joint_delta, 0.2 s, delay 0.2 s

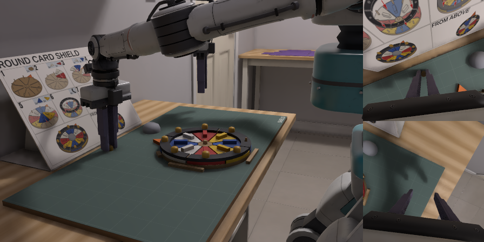R joints 94 43 -107 79 -84 78 19, 540 -291 104, -1 0 -100, 27 -96 0, 71. L joints 74 13 -82 43 -104 79 16, 627 160 28, 5 -2 -100, -24 -97 0, 16. Torso joints 309. Base. Camera 66 874 359, 42 -86 -29, -90 -43 -2

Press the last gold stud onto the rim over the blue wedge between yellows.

L523517505538507530518484 B500500500
